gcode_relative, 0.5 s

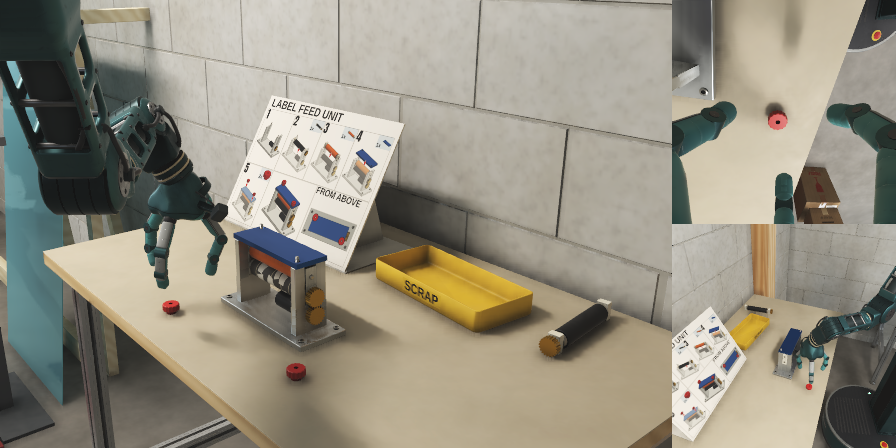R 452 235 87, -10 9 -99, -83 55 13, 90, tips 0 -56 152, 45 26 153, -45 26 153. Base. Camera -297 -622 552, 77 55 -33, 58 -81 0

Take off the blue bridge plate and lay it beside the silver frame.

G91 G1 X37.5 Y-84.5 Z77.1 A-3.9 B-5.7 C11.2 S103.5
